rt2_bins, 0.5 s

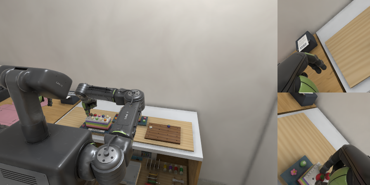R 494 126 984, 0 0 -100, 95 31 0, 6, tips 15 31 125, 15 61 126, 7 44 70, -10 40 62, -21 39 56. L 444 394 1011, 0 0 -100, -100 1 0, 69, tips 15 -5 124, 23 -89 125, 6 -88 125, -10 -40 66, -22 -39 60. Base. Camera -303 -392 1536, 88 22 -42, 24 -97 1

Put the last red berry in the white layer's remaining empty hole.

0 128 131 123 128 128 128 255 128 128 128 128 128 128 128 128 128 128 128 128 128 128 128 128 128 128 128 128 128 72 128 128 128 128 128 128 128 128 128 128 128 128 128 128 128 128 128 128
